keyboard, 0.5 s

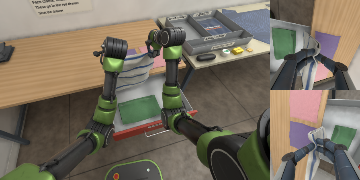R 87 478 591, -11 93 36, 51 36 -78, 1, tips 0 -9 142, 12 10 144, -12 9 144. L -118 478 529, -10 93 35, -33 -37 87, 0, tips 0 8 142, 12 -8 144, -12 -8 144. Base. Head -10 55. Camera 1526, 0 82 57, 100 0 0

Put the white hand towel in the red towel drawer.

R> f37 x1 L> f36
